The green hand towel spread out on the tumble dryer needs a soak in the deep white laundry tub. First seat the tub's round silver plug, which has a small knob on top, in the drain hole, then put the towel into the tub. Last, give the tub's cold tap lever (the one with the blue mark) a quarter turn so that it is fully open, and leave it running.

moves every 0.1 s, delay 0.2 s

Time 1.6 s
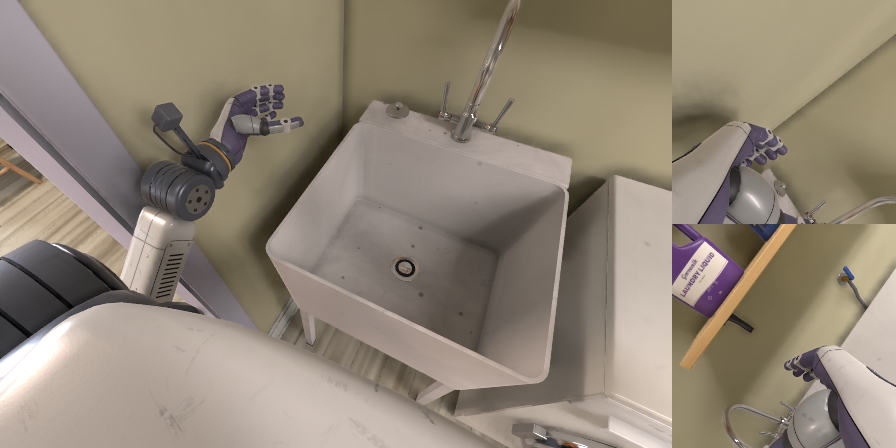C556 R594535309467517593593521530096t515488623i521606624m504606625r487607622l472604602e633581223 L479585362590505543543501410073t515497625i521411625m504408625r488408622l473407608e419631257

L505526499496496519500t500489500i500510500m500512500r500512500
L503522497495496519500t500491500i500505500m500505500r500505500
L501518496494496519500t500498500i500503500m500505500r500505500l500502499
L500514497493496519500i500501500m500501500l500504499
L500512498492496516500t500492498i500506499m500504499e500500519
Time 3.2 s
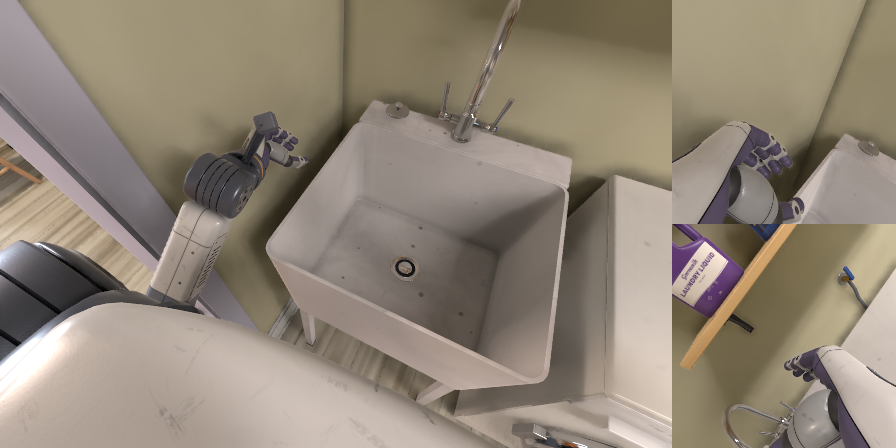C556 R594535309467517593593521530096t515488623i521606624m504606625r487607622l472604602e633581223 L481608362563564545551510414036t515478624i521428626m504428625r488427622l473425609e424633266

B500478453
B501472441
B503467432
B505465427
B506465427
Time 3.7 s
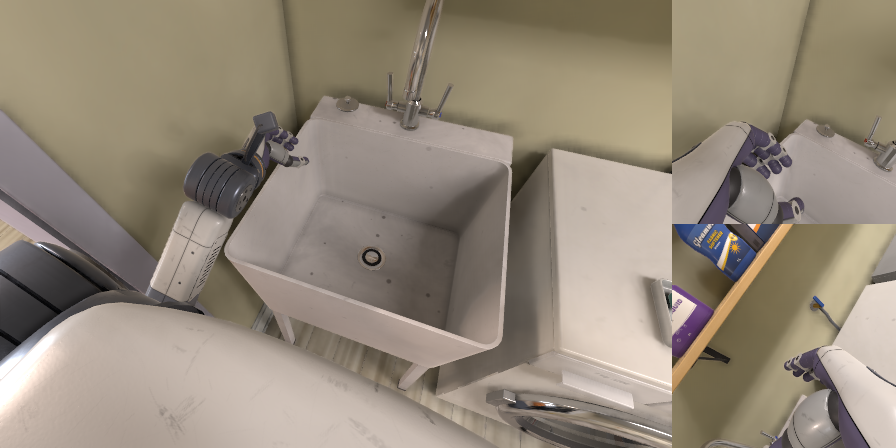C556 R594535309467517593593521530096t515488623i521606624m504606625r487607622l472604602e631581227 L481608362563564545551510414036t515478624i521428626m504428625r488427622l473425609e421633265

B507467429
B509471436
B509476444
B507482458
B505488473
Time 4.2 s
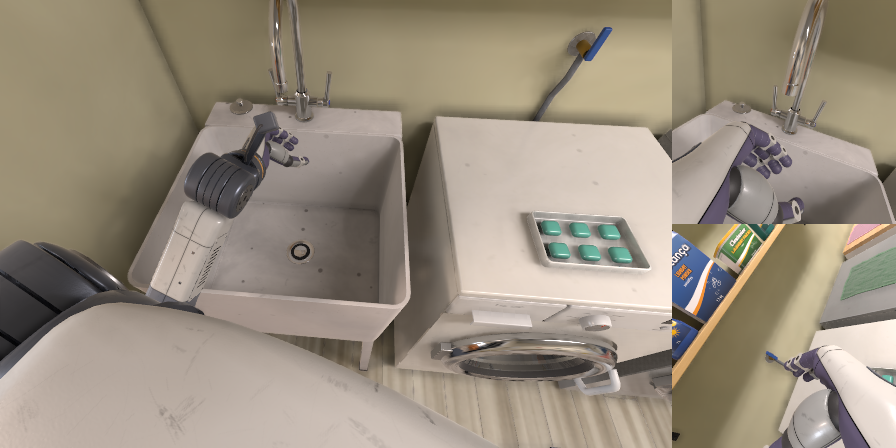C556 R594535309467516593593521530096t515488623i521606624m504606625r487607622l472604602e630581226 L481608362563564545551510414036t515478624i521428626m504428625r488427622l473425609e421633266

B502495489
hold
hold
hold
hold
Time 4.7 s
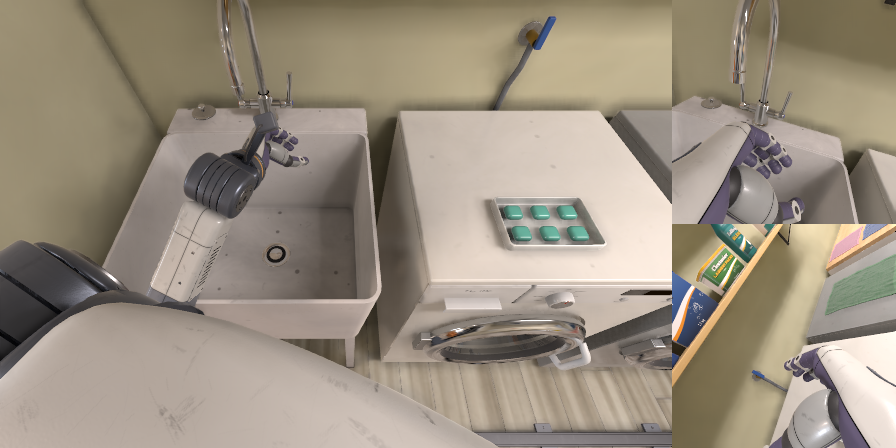C556 R594535309467517593593521530096t515488623i521606624m504606625r487607622l472604602e633581223 L481608362563564545551510415036t515478624i521428626m504428625r488427622l473425609e424633267

hold
hold
hold
hold
hold
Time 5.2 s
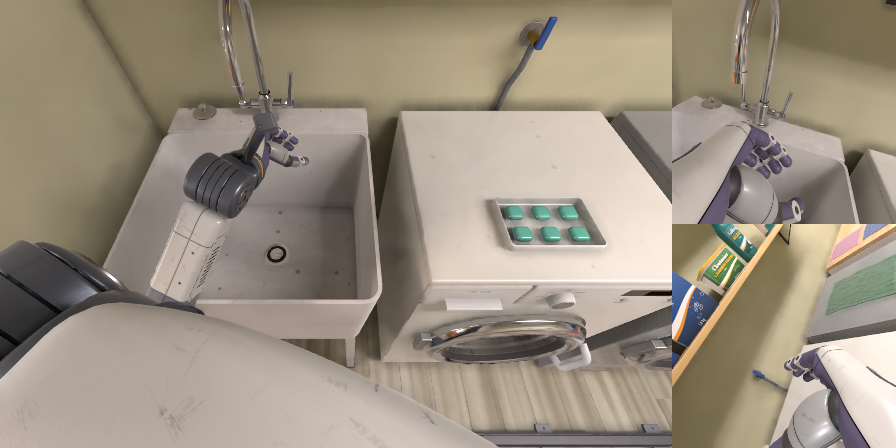C556 R594535309467516593593521530096t515488623i521606624m504606625r487607622l472604602e632581223 L481608362563564545551510414036t515478624i521428626m504428625r488427622l473425609e424633267

hold
L490502504500500501500
L478505510499499502500
L465509518499498503500
L458510524498498504500
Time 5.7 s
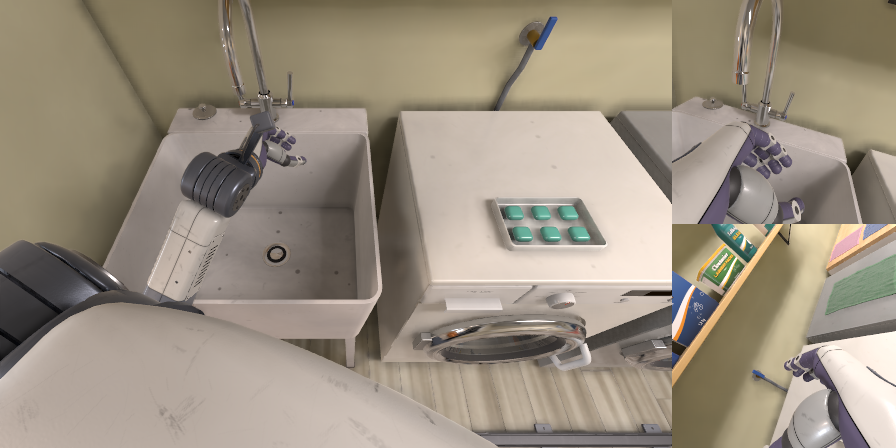C556 R594535309467516593593521530096t515488623i521606624m504606625r487607622l472604602e632581223 L478609363562564545551510415036t515478624i521428626m504428625r488427622l473425609e423632266

L455509528498498505500e471485508
L454507530498498506500
L456506532498498505500
L457505534498498505500
L459504536498499506500
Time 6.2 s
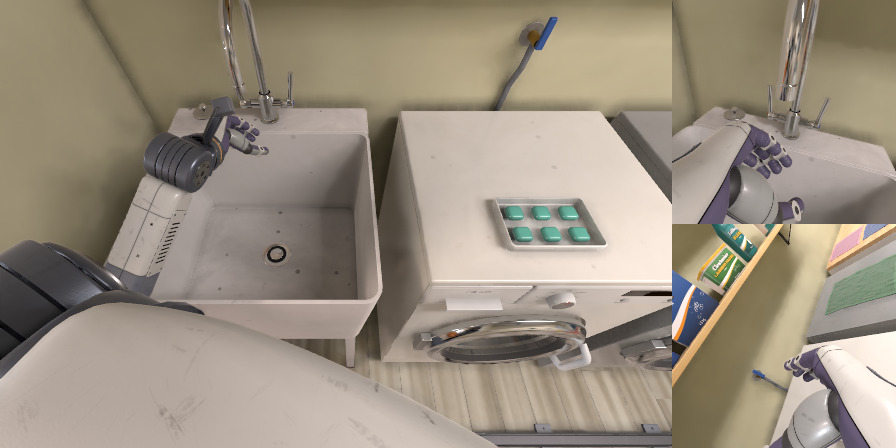C556 R594535309467517593593521530096t515488623i521606624m504606625r487607622l472604602e633581223 L456613376555571544553512416036t515478624i521428626m504428625r488427622l473425609e411626269

L460504537498499506500e481481523
L460503538498498507500e483480525
L461503538498498507500e487480526
L463503539498498507500e490480528
L464503540497498507500
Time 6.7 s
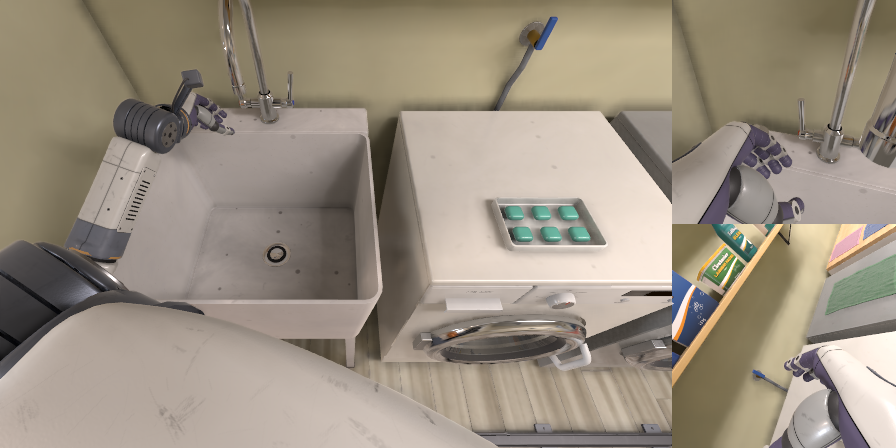C556 R594535309467517593593521530096t515488623i521606624m504606625r487607622l472604602e633581223 L435616395547578542553514416036t515478624i521428626m504428625r488427622l473425609e401617280

L465504541497498508500
L466505542497499509500
L467508543496499511500
L469510542495498512500
L474512537496498512500
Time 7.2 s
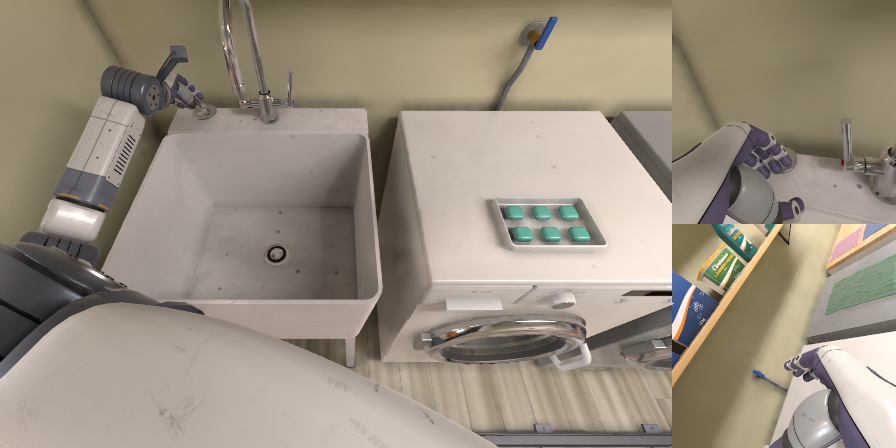C556 R594535309467517593593521530096t515488623i521606624m504606625r487607622l472604602e633581223 L416618416535586538553516417036t515478624i521428626m504428625r488427622l473425609e397605296

L481514530496499511500
L489513519496500509500
L495511511497500507500
L498507505499499505500
L500503502
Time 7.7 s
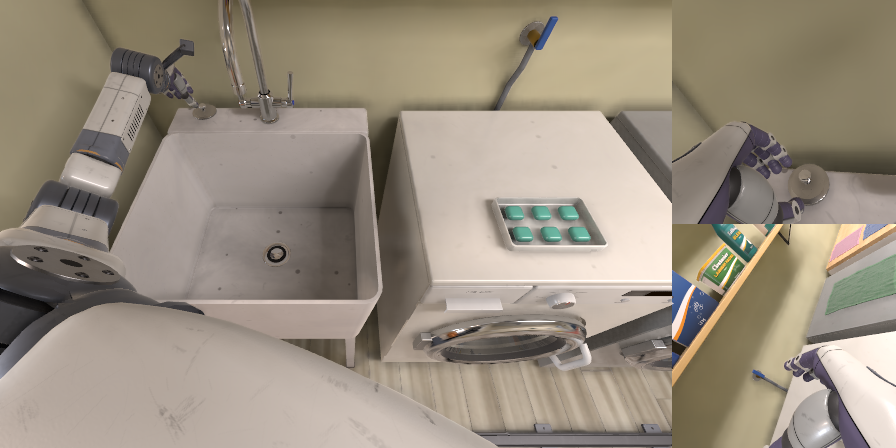C556 R594535309467517593593521530096t515488623i521606624m504606625r487607622l472604602e632581223 L404624431518593531551518416036t515478624i521428626m504428625r488427622l473425609e403597312

hold
hold
L502504507
L502508515
L503511518
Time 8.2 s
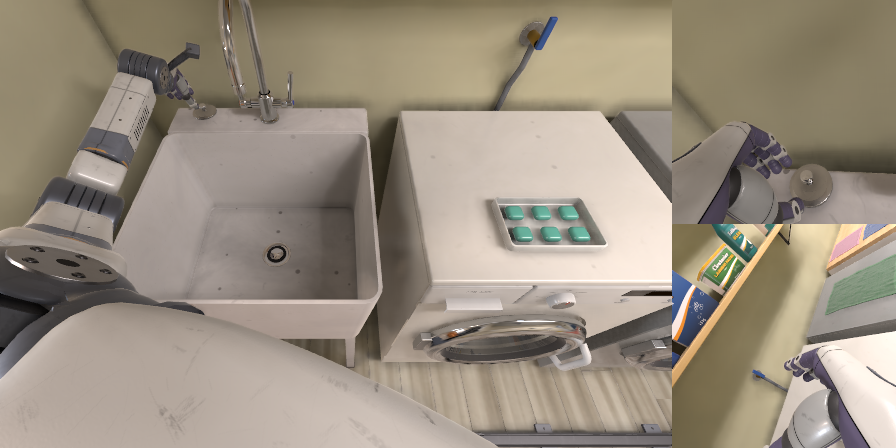C556 R594535309467517593593521530096t515488623i521606624m504606625r487607622l472604602e633581223 L403626432515594531551520416036t515478624i521428626m504428625r488427622l473425609e405597314

L502513516
L502515512
L501517509
L501515505
L500512502
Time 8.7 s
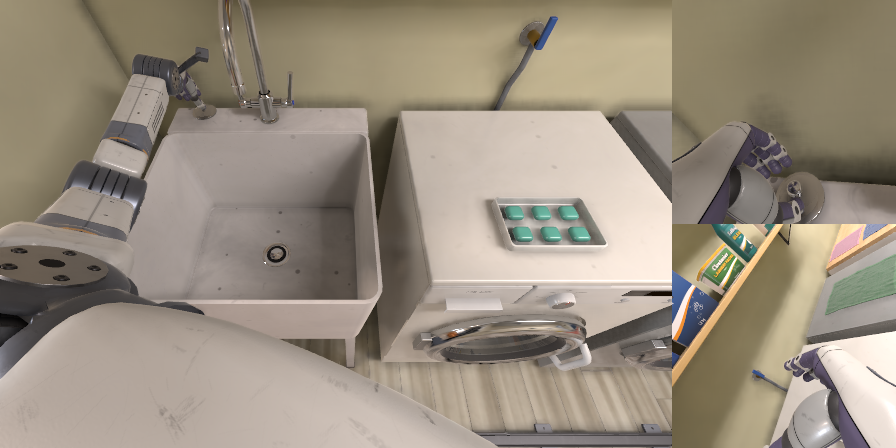C556 R594535309467517593593521530096t515488623i521606624m504606625r487607622l472604602e632581223 L404632440515594531551520416036t515478624i521428626m504428625r488427622l473425609e412595321

L499506501
L500502500
hold
hold
Lt500495500i500506500m500504500r500505500l500506500
hold
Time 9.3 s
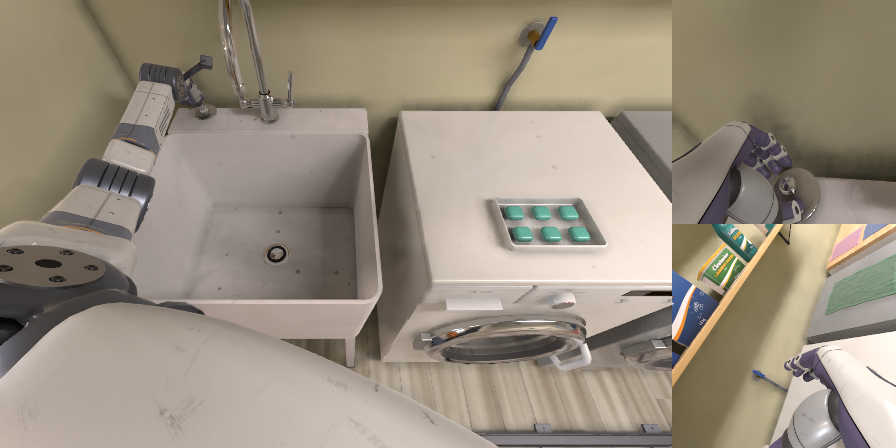C556 R594535309467517593593521530096t515488623i521606624m504606625r487607622l472604602e633581223 L405636441515594531551520416036t515478624i521428626m504428625r488427622l473425609e415595322

Lt500495500i500506500m500504500r500505500l500505500
Lt500496500i500506500m500504500r500505500l500504500
Lt500496500i500506500m500504500r500505500l500504500
Lt500496500i500506499m500504500r500505500l500504500
Lt500496500i500506499m500504500r500505500l500504500
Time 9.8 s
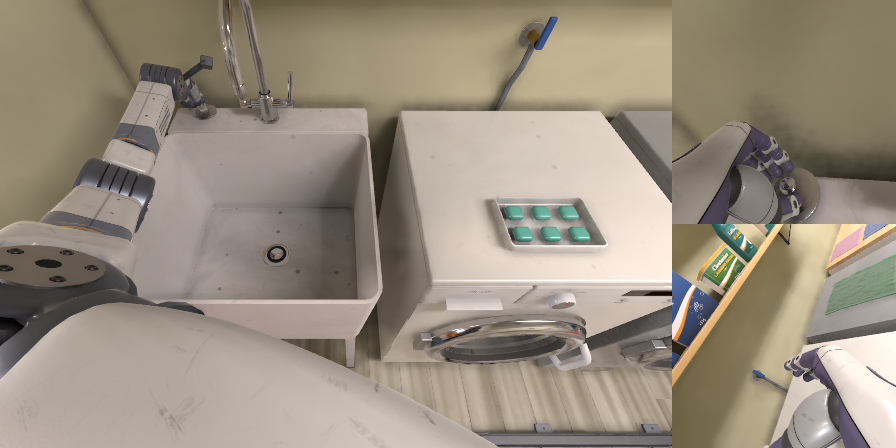C556 R594535309467517593593521530096t515488623i521606624m504606625r487607622l472604602e633581223 L405636441515594531551520416022t515472624i521437626m504434625r488434622l473433609e415595322

Lt500501500i500501500m500504500r500505500l500504500
Lm500504500r500505500l500504500
Lm500505500r500505500l500504500
Lt500494499i500503499m500500499l500504500
Lt501486497i500507498m500500499
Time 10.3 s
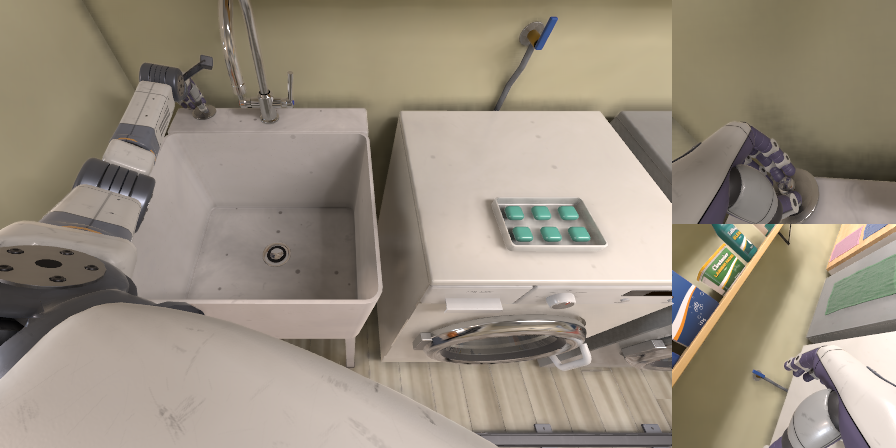C556 R594535309467517593593521530096t515488623i521606624m504606625r487607622l472604602e633581223 L405636441515594531551520416017t515472624i521440626m504439625r488442622l472439609e415595322

Lt502479494i499510497m500502499
Lt501484495i499508497m500505498
Lt500491497i500505498m501509497r500501500l500501500
Lt500499500i500501500m500503500r500502499l500502500
Lt500501501i500501500m500499501
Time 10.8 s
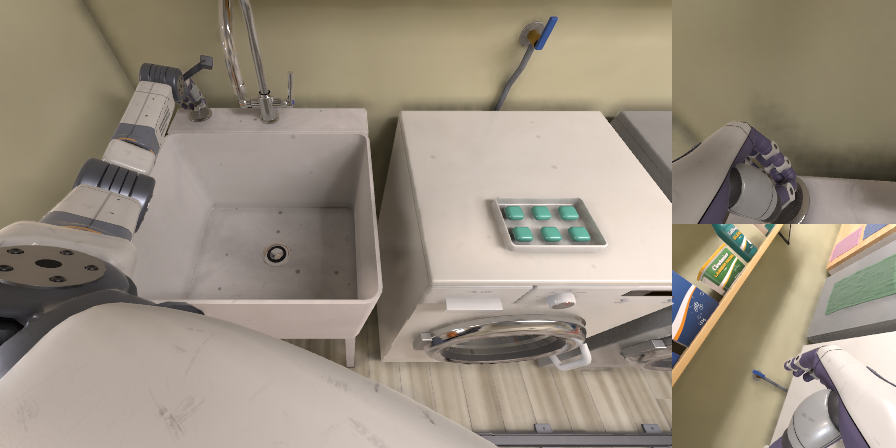C556 R594535309467517593593521530096t515488623i521606624m504606625r487607622l472604602e633581223 L405636441515594531551520416000t516458621i520447624m504442624r488445622l472443609e415595322

Li500502500m500499501l500502500
Lt500498500i500503500m500501500
Lt499501502i500501501m500503501r500503501l500502500
Li500502501m500503501
Lt499499501m500504500r500502500
Lt500496500m500504500
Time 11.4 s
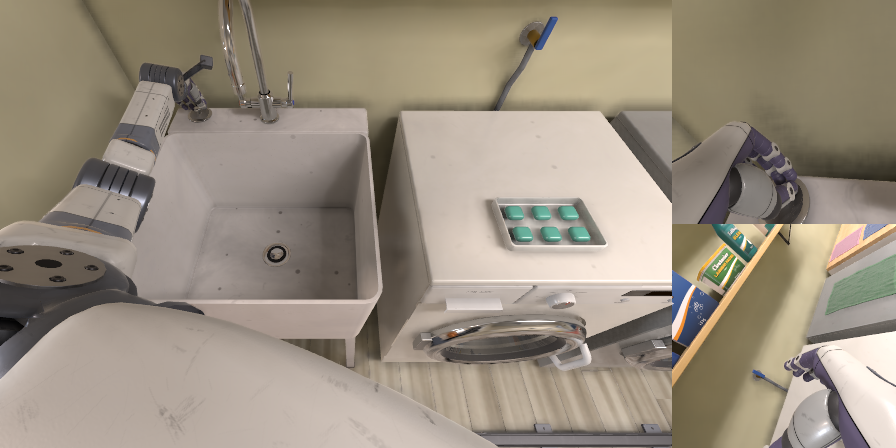C556 R594535309467517593593521530096t515488623i521606624m504606625r487607622l472604602e633581223 L405636441515594531551520416000t515460624i521447625m504445625r487448622l472446609e415595322

Lt501493498i500504498m500502499r500501499
Lt501486494i499509496m500504498r500502499
Lt501486495i499509497
Lt501491497i499507498m500502499r501500500
Lt501499499i500501499m500496500r500495501l499495501
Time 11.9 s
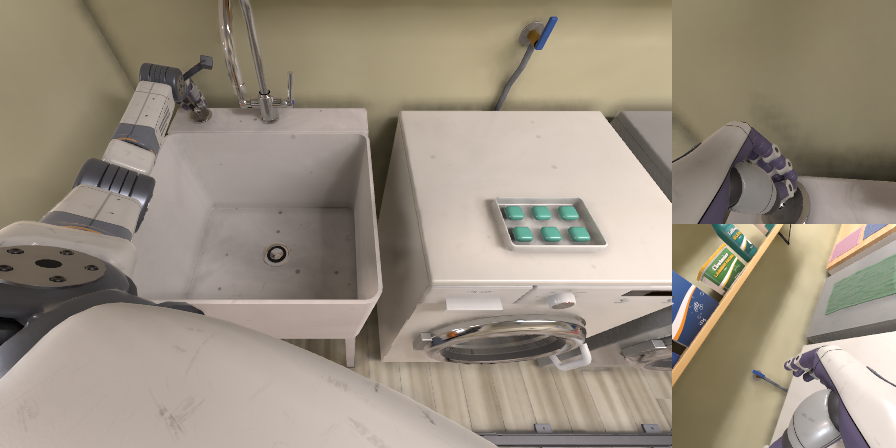C556 R594535309467517593593521530096t515488623i521606624m504606625r487607622l472604602e633581223 L405636441515594531551520416000t515457623i521448625m504449624r487450621l472447609e415595322

Lt501512501i500487501m500485502r499487501l499486501
Lt500521501i500482500m500482501r500484500l500485501
Lt500519501i500484500r500483500l500489500
Li500490499m500491500r501490500l501491499
Lr500494500
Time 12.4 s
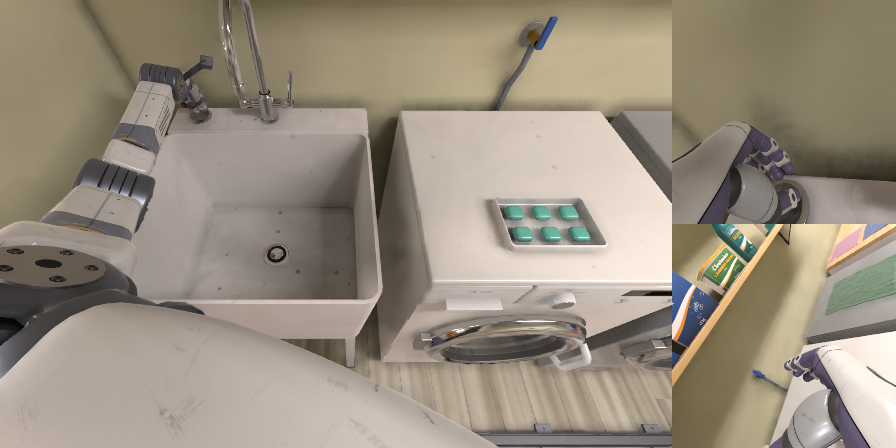C556 R594535309467517593593521530096t515488623i521606624m504606625r487607622l472604602e633581223 L405636441515594531551520416022t515471625i521434626m504434625r487436622l471433610e415595322

Lt500502500i500498500
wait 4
L501500500
L501500499
L502500498
L501500498
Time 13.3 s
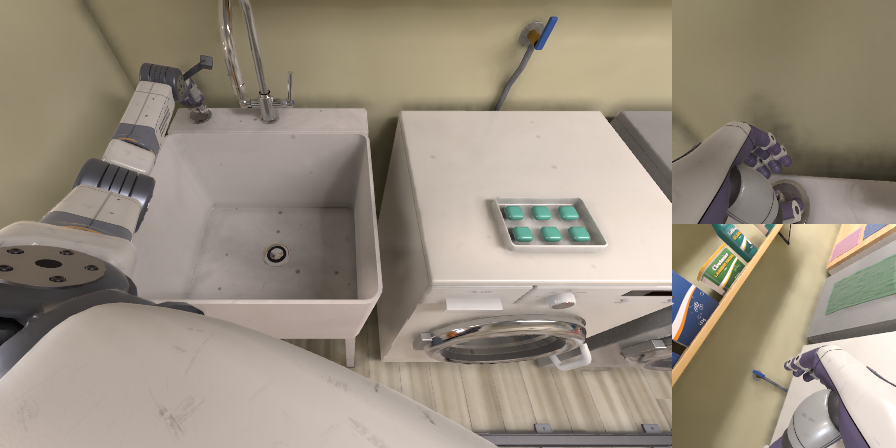C556 R594535309467517593593521530096t515488623i521606624m504606625r487607622l472604602e633581223 L405636441515594531551520416036t515479624i521427626m504428626r487427622l472426609e415595322

L501499498
L501500498
L501500498
L500500497
L499500497
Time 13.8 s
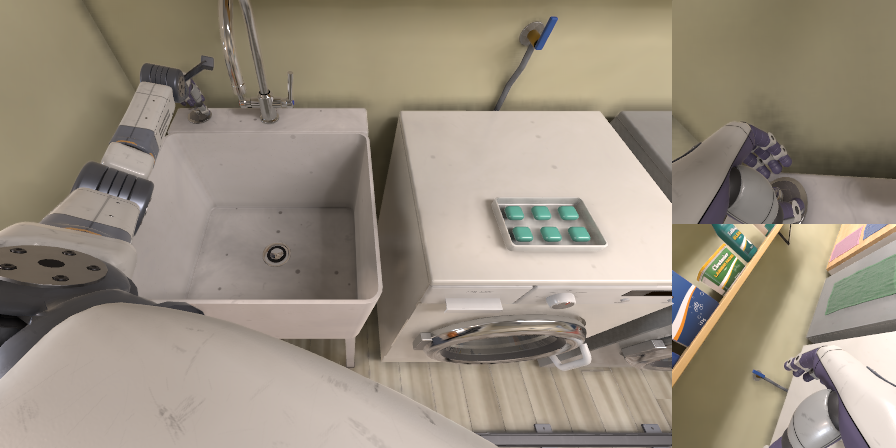C556 R594535309467517593593521530096t515488623i521606624m504606625r487607622l472604602e633581223 L406636440515594531551520416036t515479624i521427626m504428626r487427622l472426609e414596321

L498500496
L496500496
L494500495
L494499496
L495500497
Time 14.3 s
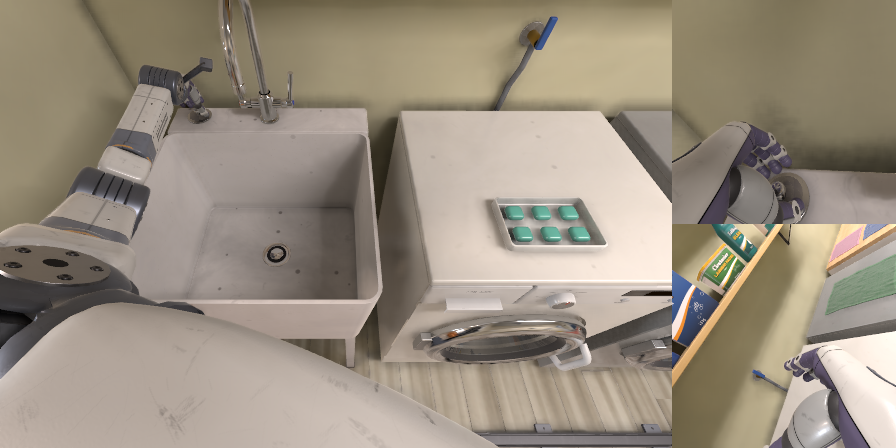C556 R594535309467517593593521530096t515488623i521606624m504606625r487607622l472604602e633581223 L405636438515594531551520416036t515479624i521427626m504428626r487427622l472426609e413597319

L496500498
hold
hold
hold
L500500499t500494500i500506500m500506500r500505500l500506500
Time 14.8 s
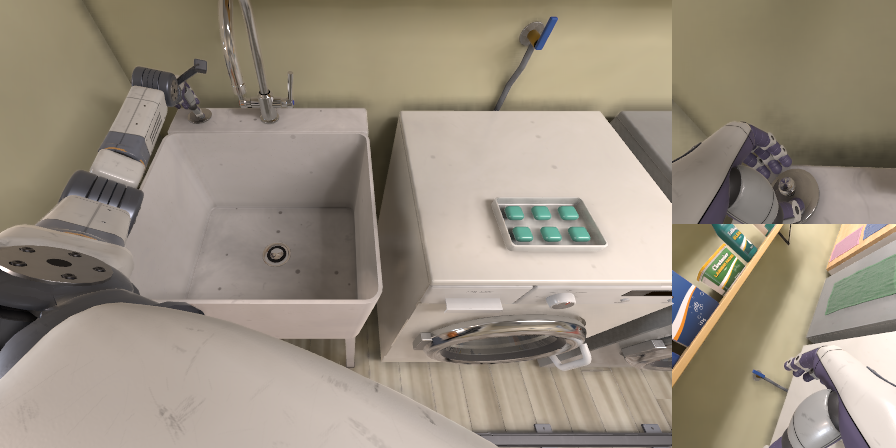C556 R594535309467517593593521530096t515488623i521606624m504606625r487607622l472604602e633581223 L402636437515594531551520416036t515479624i521427626m504428626r487427622l472426609e411597318

L500500498
L499499498t500494500i500506500m500506500r500505500l500505500
Lt500495500i500506500m500506500r500505500l500505500
L499500499t500496500i500506500m500506500r500505500l500505500
Lt500496500i500506500m500506500r500505500l500505500
Lt500496500i500506500m500506500r500505500l501505500
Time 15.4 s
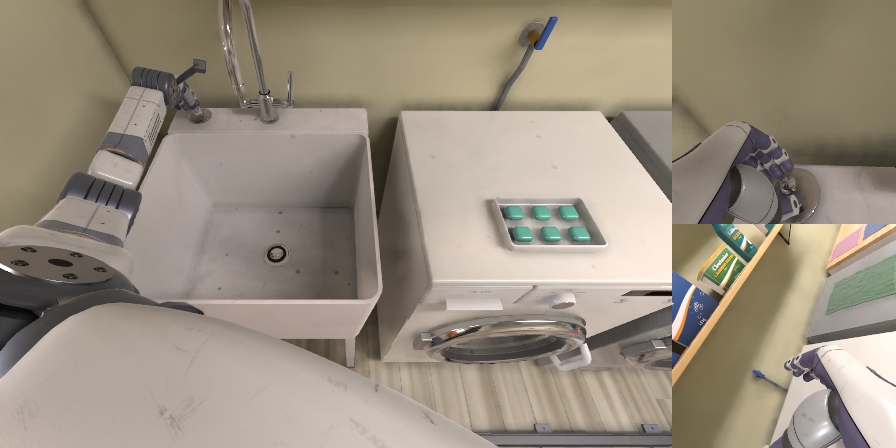C556 R594535309467517593593521530096t515488623i521606624m504606625r487607622l472604602e633581223 L402636436515594531551520416021t515472624i521435626m504435626r487433622l472433609e410598317

Lt500499499i500502499m500501499r500506500l501506500
Lt500492497i500505498m500502498r500507500l500506500
Lt501484495i499508497m500503498
Lt502479493i499511496m500505498r500503500
Lt502481494
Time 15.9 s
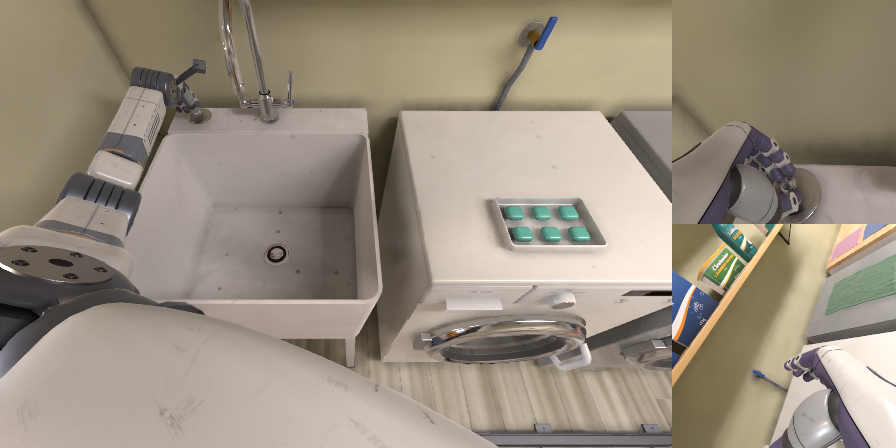C556 R594535309467517593593521530096t515488623i521606624m504606625r487607622l472604602e633581223 L402636436515594531551520416015t515470624i521440626m504440625r487443622l473442609e410598317

Li500512496m501506498r500501500
hold
L500499500i499512496m501507497
L501495498
L501491495
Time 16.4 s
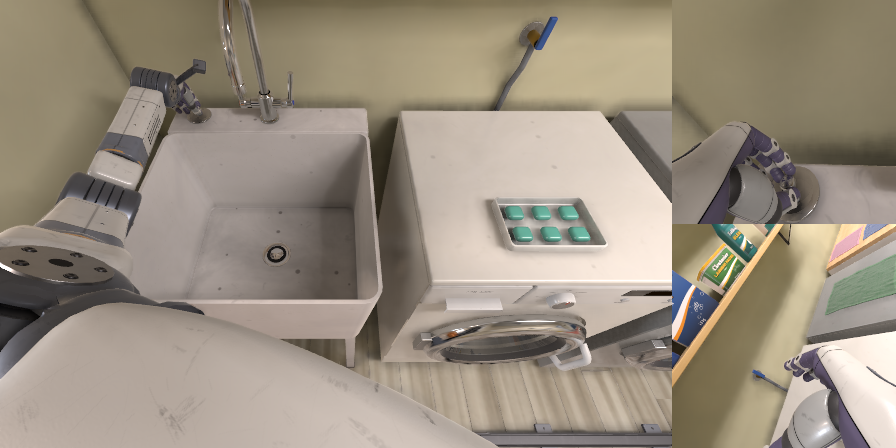C556 R594535309467517593593521530096t515488623i521606624m504606625r487607622l472604602e633581223 L402636436515594531551520416012t515467624i522440626m504440626r487446622l472444609e410598317

L502489489
L504488481501501500500
L510490466503504500500
L517492453504508500500e463507453
L524496447504510500500
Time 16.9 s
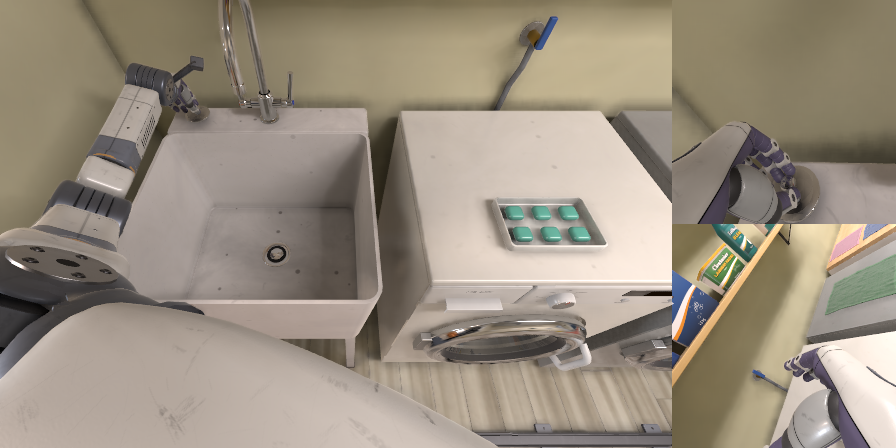C556 R594535309467517593593521530096t515488623i521606624m504606625r487607622l472604602e632581223 L403632431515594532551520416012t515467624i521440626m504440625r487446622l472444609e405599312

L528500448504511500500
L531508452503511500500
L532514454502512500500
L533519457501513500500
L533522459501513500500
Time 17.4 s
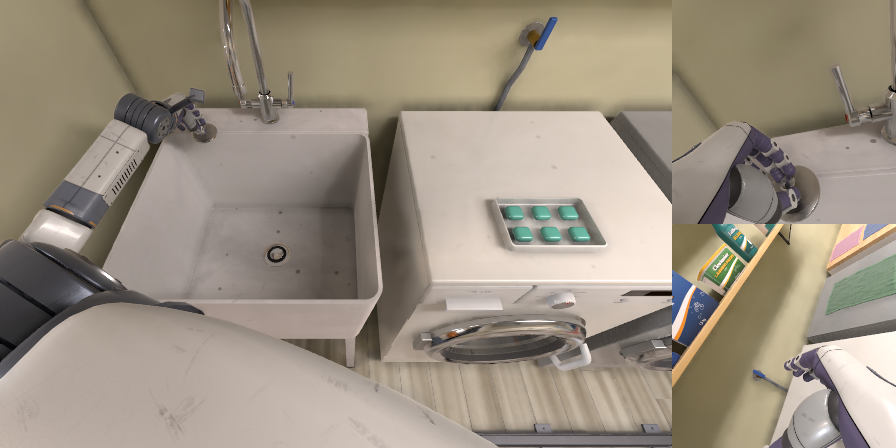C556 R594535309467516593593521530096t515488623i521606624m504606625r487607622l472604602e633581223 L416631407519591536536527411012t515467624i521440626m504440625r487446622l472444609e392604288

L533527461501514500500
L532531464500514500500e496502475
L530536468499514500500
L529540471499515500500
L526544474498515501500
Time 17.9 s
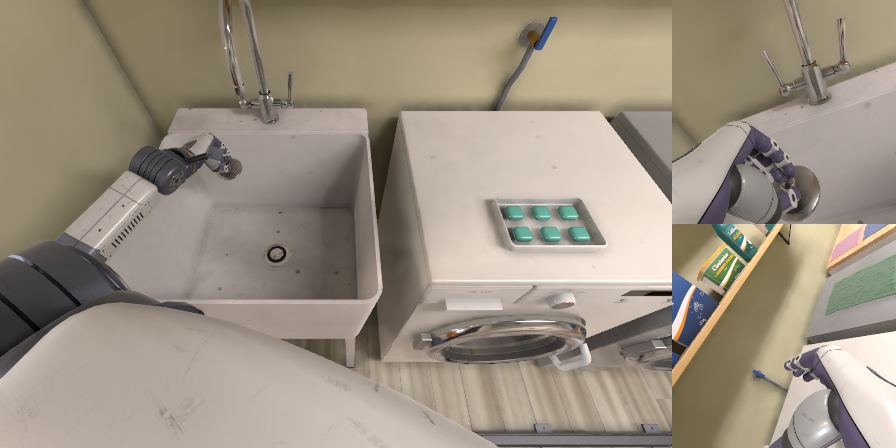C556 R594535309467517593593521530096t515488623i521606624m504606625r487607622l472604602e632581223 L433643386526591532514529405012t515467624i521440626m504440625r487446622l472444609e390608271

L524547477498515501500
L521549481498515500500
L519551484497516500500
L515553487497516501500
L512554490497515501500
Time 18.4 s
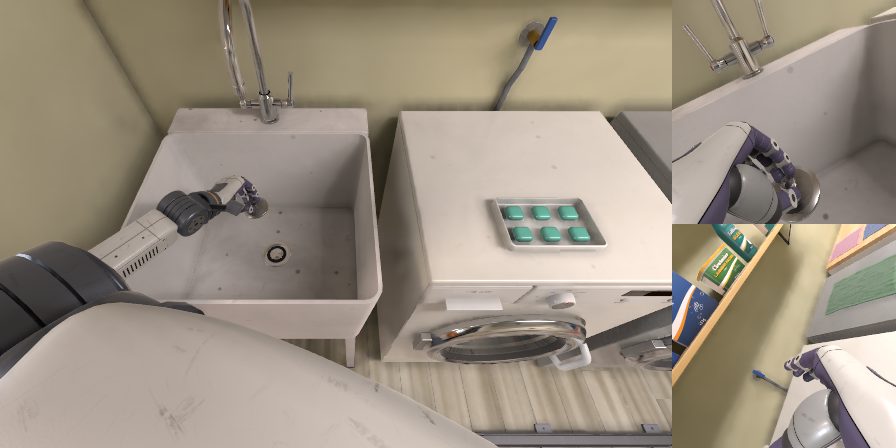C556 R594535309467517593593521530096t515488623i521606624m504606625r487607622l472604602e632581223 L447666372533592522489527404012t515467624i521440626m504440625r487446622l472444609e388607270

L507548494498512501500
L503542497498511501500
L502539497498510501500e516492543
L500540498498508501500
L502542497498507501500
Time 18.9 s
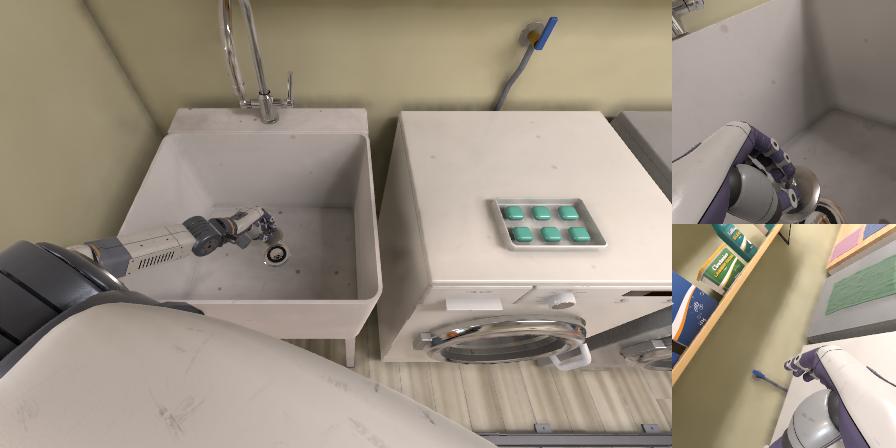C556 R594535309467517593593521530096t515488623i521606624m504606625r487607622l472604602e633581223 L453692367535593509465522409012t515467624i521440626m504440625r487446622l472444609e390600291

L501533499499505501500
L501523499
L500511498
hold
hold
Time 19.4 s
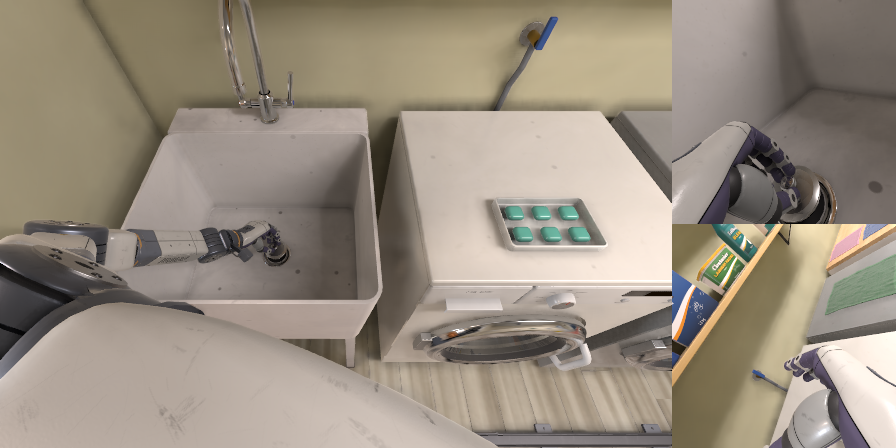C556 R594535309467517593593521530096t515488623i521606624m504606625r487607622l472604602e632581223 L452709367535594504456520413012t515467624i521440626m504440625r487446622l472444609e401605302

hold
hold
L500502499
L500505499
L500506498
L500506498
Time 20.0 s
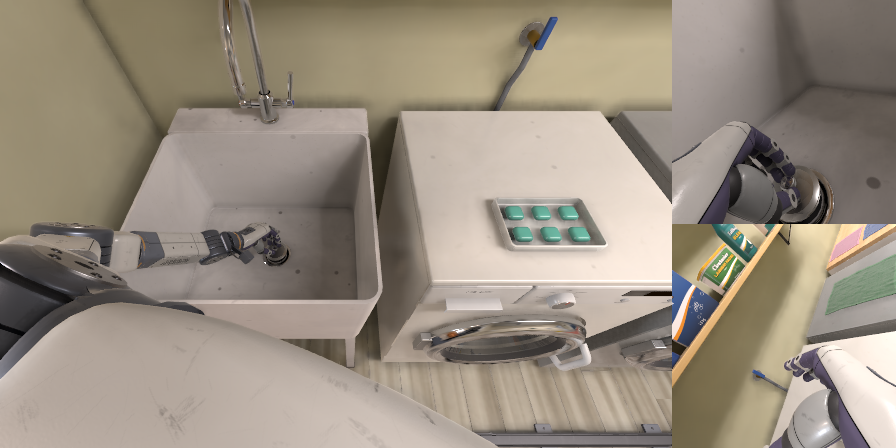C556 R594535309467517593593521530096t515488623i521606624m504606625r487607622l472604602e632581223 L453710367534594504456520413012t515467624i521440626m504440625r487446622l472444609e402605302

L499506499
L500506500
L500505500
L500506500
L500506500
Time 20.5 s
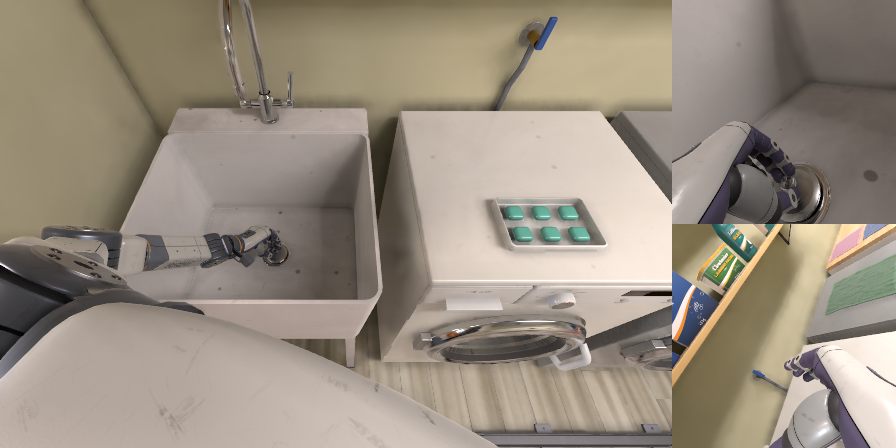C556 R594535309467517593593521530096t515488623i521606624m504606625r487607622l472604602e632581223 L453713366535594504456520413012t516467624i521440626m504440625r487446622l472444609e404607302

hold
hold
hold
L500500501
hold
hold
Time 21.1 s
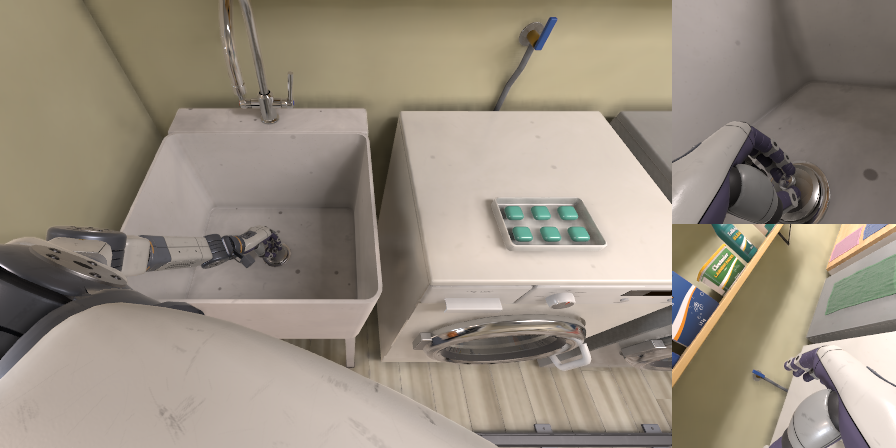C556 R594535309467516593593521530096t515488623i521606624m504606625r487607622l472604602e632581223 L453714367535594504456520413012t516467624i521440626m504440625r487446622l472444609e405608303

L500501500
L500500500
hold
hold
hold
L500500500t500483494m500506498
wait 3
R498500504498499499500t500504501i500496501m500495500r500495500l500497502 L499502500t500486496i499510497m501505498
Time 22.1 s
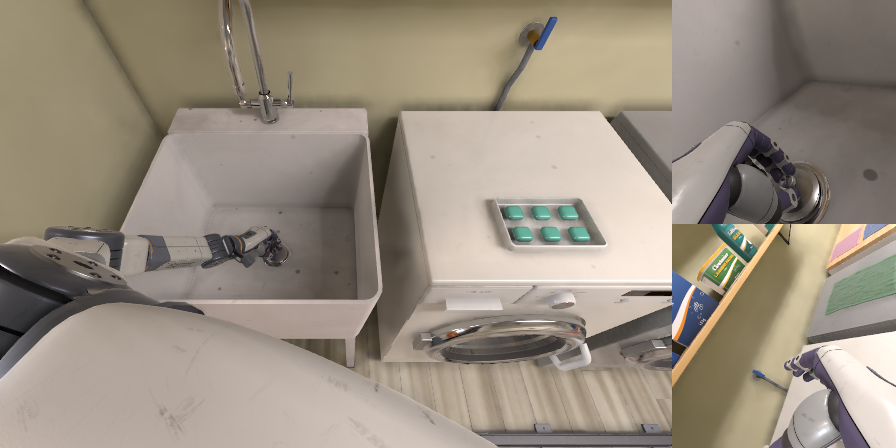C556 R594535309467517593593521530096t515488623i521606624m504606625r487607622l472604602e632581223 L453714366534594504456520413012t516467624i521440626m504440625r487446622l472444609e404608302

R497501509497498499500t500512501i500488501m500488500r500488500l500491505 L499503500t500495499i500504499m500502500
R495502514495496498500i500486501m500488500r500488500 Lt500501500i500499500m500499500r500499500l500499500
R494503519493495497500t500512500i500489500m500488500r500488500l501491504 Lt500503500i500497500m500497500r500497500l500497500
R493504523491495496500t500512500i500490500m500488500r500488500l501490503 L500501500t500505500i500496500m500495500r500494500l500494500
R491506527489494495500t500506500i500498500m500498500r500494500l500494502 L500497500t500514500i500486499m500486499r500485500l500484500
R489510531488492494500t501519499i500491499m500495499r500496500l500495501 L501488499501500499500t499514500i500488499m500488499
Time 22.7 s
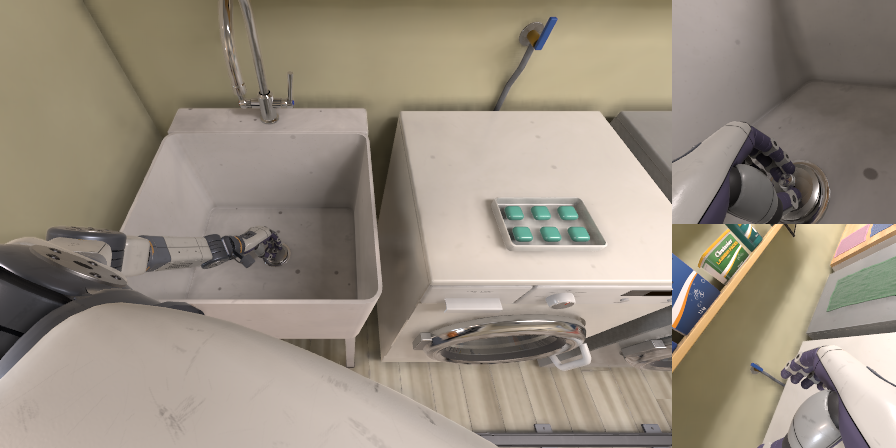C556 R592536314463524590592520533075t515501624i521591626m504592625r488592622l472595607e632579228 L452715366535594504456520413016t516469624i521437626m504438626r487445622l472442609e405608302

R488514534486491493500t500506500i500498500m500498500r500498500 L504477500502500498500t499507500i500493500m500493500r500490500l500489500
R487517535486492492500t501519497i500489499m500492499l500498500 L509463499503501497500r500493500l500494500
R487519534486492491500t499493500i500501500m500498500 L514453499503501496500r500495500
R488521533486492490500 L519450498503501496500t500499500
R489523532486493489500m500502501 L523450497503500496500
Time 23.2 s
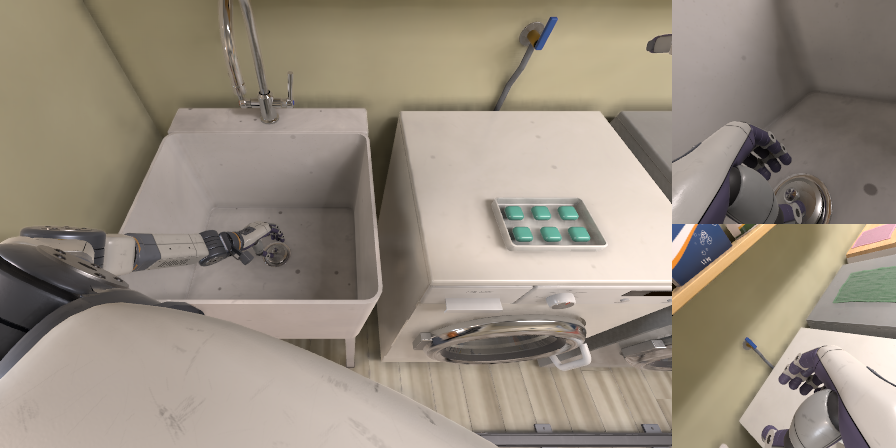C556 R586542330456547576589518541048t516519624i521581625m504583625r488584622l473586610e629573243 L454706366537593506456523413041t515482624i521425626m504425625r487428622l472425609e398604300

R489524530487493489500t500496500 L526452496503500497500
R490525529487493488500e485495525 L527452496503500497500
R491526527488493488500e484496524 L527452495503500497500
R491527526488494488500e485493522 L527451494503500497500
R493528524488494487500e486492520 L526451493503500498500
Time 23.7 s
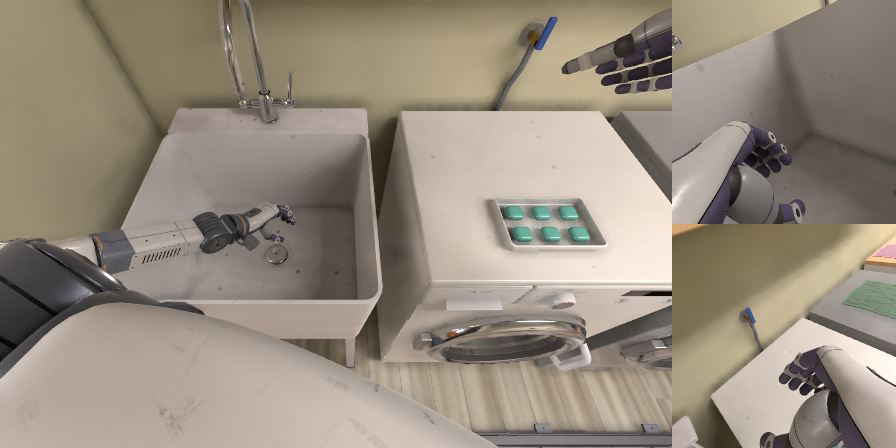C556 R580556345458572555586512549057t515511624i521583625m504584626r488584622l472586609e622569256 L466680365542590511457530415040t515481624i521425626m504425625r487425622l472423609e389599290

R494527523489494486500 L525451493502500498500
R495528521489494486500 L523451491502500498500
R496526520489494486500 L522451489502499498500
R498526518490494485500 L521450487
R499524516490494485500 L519450486501499499500
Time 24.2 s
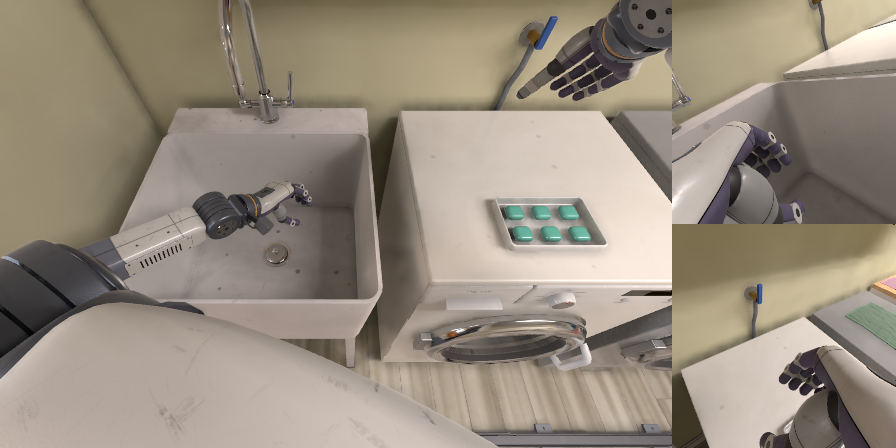C556 R577570357472590534582504557057t515511624i521583625m504584626r488584622l472586609e614565267 L479654361545588515458535416040t515481624i521425626m504425625r487425622l472423609e388604279

R501523514491495485500 L516449484
R503522513491495485500 L513451483501500499500
R504519510492495486500 L509456485501500499500
R504516508493496488500 L506464487
R504512506494497490500 L503472489500499500500
